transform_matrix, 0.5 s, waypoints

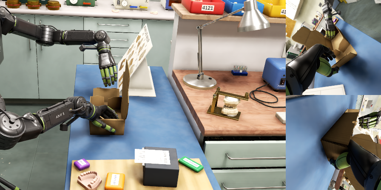R 550 -116 24, 76 -10 -64, 3 99 -13, 5, tips 12 35 123, 21 56 124, 3 54 125, -12 53 121, -28 55 109. L 537 196 93, 21 -19 -96, 4 98 -18, 32, tips 15 -23 124, 21 -71 125, 4 -70 125, -13 -70 121, -27 -73 109. Base. Camera 457 -1359 778, 15 89 -43, 99 -13 8
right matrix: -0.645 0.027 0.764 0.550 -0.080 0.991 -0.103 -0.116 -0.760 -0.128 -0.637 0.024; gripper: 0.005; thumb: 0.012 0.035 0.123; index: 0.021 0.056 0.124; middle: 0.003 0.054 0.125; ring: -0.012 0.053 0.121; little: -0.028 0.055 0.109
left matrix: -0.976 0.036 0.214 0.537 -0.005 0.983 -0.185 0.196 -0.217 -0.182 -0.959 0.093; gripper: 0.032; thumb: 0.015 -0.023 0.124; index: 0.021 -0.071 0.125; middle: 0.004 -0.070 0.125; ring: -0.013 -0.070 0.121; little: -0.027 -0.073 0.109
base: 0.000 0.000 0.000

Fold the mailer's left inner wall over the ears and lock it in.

right matrix: -0.637 0.027 0.770 0.551 -0.081 0.991 -0.102 -0.117 -0.766 -0.128 -0.630 0.016; gripper: 0.000; thumb: 0.017 0.052 0.117; index: 0.020 0.051 0.122; middle: 0.004 0.048 0.122
left matrix: -0.978 0.033 0.206 0.535 -0.003 0.985 -0.174 0.188 -0.208 -0.170 -0.963 0.070; middle: 0.004 -0.069 0.125
